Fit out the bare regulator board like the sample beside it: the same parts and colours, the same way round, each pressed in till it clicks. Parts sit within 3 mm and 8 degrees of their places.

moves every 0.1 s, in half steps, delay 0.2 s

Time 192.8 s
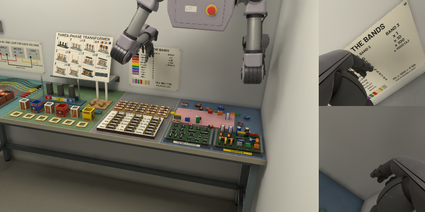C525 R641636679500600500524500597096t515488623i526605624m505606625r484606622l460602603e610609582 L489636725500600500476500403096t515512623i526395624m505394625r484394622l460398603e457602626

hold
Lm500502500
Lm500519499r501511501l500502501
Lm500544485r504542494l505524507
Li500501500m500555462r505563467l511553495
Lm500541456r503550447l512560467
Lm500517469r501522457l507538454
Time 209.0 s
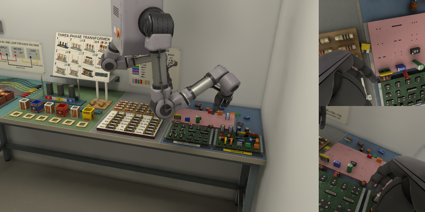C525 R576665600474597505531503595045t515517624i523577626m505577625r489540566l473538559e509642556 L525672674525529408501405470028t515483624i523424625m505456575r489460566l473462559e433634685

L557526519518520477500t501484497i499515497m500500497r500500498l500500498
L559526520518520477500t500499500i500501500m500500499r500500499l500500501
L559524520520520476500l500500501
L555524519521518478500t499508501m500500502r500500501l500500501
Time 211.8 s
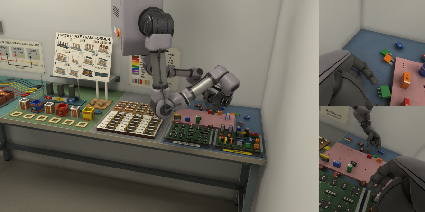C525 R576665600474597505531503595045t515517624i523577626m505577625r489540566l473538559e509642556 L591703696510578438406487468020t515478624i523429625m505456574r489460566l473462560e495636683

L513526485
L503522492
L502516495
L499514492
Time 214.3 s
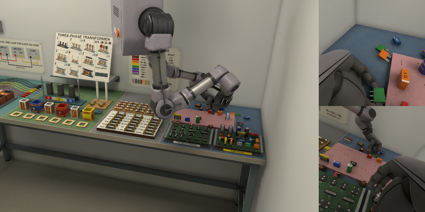C525 R576665600474597505531503595045t515517624i523577626m505577625r489540566l473538559e509642556 L595710691509578438406487469012t514475624i522440625m505456569r489460561l473462556e503633682

R516504545530502489500m500495500 L499472498498500501500
R518504549534502487500t500504500i500496500m500495500 L499462494496502500500
R518504551535502486500t500504500 L499456483490504502500t501494499i499507498r500499500
R518504549535502486500t501508499i500495499m500496499r500500499l500500499 L501454469482506504500t501493499i499508498l500499499
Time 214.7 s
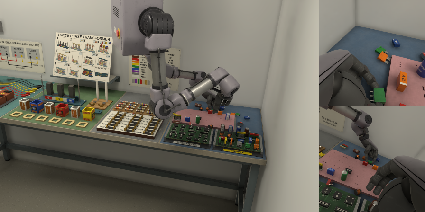C525 R579665606479596518532489594036t515521624i523572626m505573625r489540566l473538559e508642555 L595707691509578438406487469012t514475624i522440626m505456566r488459559l473461554e501634681

R519504548535502486500t500499500i500499500m500499500r500499500l500500501 L503452457478508505500t501494499i500506498m500499499r500499499
R520504550535502486500t500501500i500499500m500499500l500500501 L500452456478510505500t501493499i499507498
R518506551535504486500t499498500i500502500m500501500r500500501 L499452454477510504500t501491498i499508497l500500499
R518506551534504487500i500501500 L499454454477508504500t501490498i499509497m500500499r500500499
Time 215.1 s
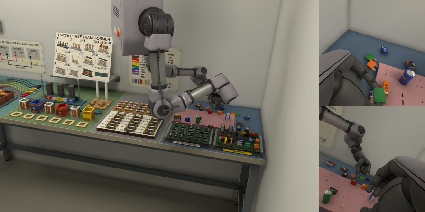C525 R583666618489590542530463588026t516526624i522567625m505568625r489540565l473538559e507642555 L595697684505571429405481475012t514475624i521441626m505456566r488458559l472461553e499635680

R518506551534502487500l500500499 L501454453478508505500t502489498i499511496m500500498r500499498l500499499
R520506550535502486500 L501452453478510505500t503487497i499512495l500499499
R518506551535502486500 L502452455476510506500t502489498i499511496
R519506553534502487500 L499452454476510506500t503488498i499512496
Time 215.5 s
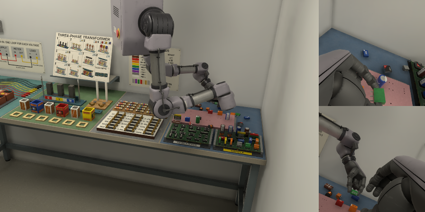C525 R588666630498577564527439575030t515525624i522569625m505569625r489540566l473538560e508642558 L594686674498559419405474484012t513475624i521441626m505455564r488457557l472460552e500635677

R519506553534502487500 L499454454477508504500t503487497
R518508551534502487500 L502454455477508504500t503488498i499511496
R515506539527502488500 L500464465482508504500t502487497i499512495
R508502518 L500482485492504501500t502489497
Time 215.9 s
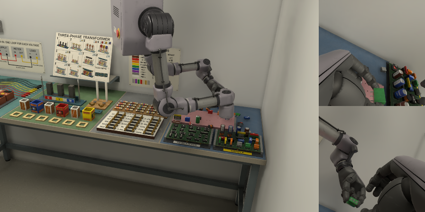C525 R592667642506558581521420556030t515524624i522569625m505569625r489540566l473538559e513642562 L594676664490544411405469495011t514475624i521441626m505455563r488457556l472460551e501635675

R502500504 L500496496t502490498i499510497
Lt502494499i499506498
Li499505498m500500501r500501501l500501501
Lt502494499m500500502r500501502
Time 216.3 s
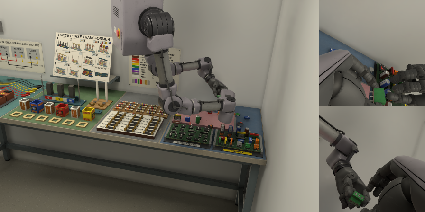C525 R595667647510548587516413546030t515524624i522569625m505569625r489540566l473538559e518641565 L594671659486537408406467501012t513475624i521442625m505455563r488457556l472460551e502635674

hold
R498500501 Lm500500502l500500501
R498500501
hold
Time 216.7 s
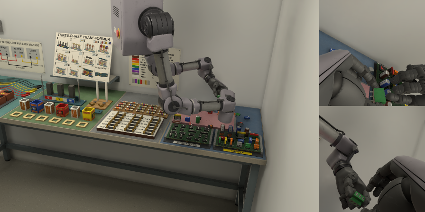C525 R595667647510548587516413546030t515524624i522569625m505569625r489540566l473538559e518641565 L594671659486537408405467501012t514475624i521441625m505455565r488458558l472461552e502635674

hold
R500496491508504514500
R502494484516506526500
R500494480520508530500
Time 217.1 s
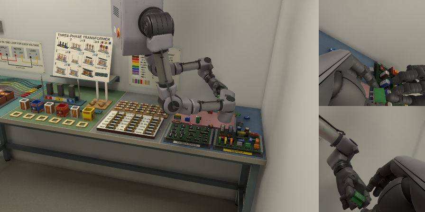C525 R594667647509547588517413545030t515524624i522569625m505569625r489540566l473538559e518641566 L594671659486537408405467501012t514475624i522441625m505455566r488458558l472460553e502635674

R501492482520508530500 L499498498499500498500
R502492484521508532500 L499492494500498485500
R501494482520506530500 L501486487502496471500
R501494482520506530500 L498484481504494465500
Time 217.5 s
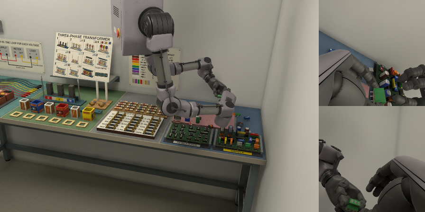C525 R594665643505536593540414531030t515524624i522569625m505569625r489540566l473538559e516641562 L594670659487537408405469501012t514475624i522441625m505455566r488458558l472460553e502635674

R499492483518508531500 L500482480503494463500
R499492483518508531500 L501482482503494462500
R499494483520508530500 L499482483503494463500
R501494482520508530500 L501482482503494463500
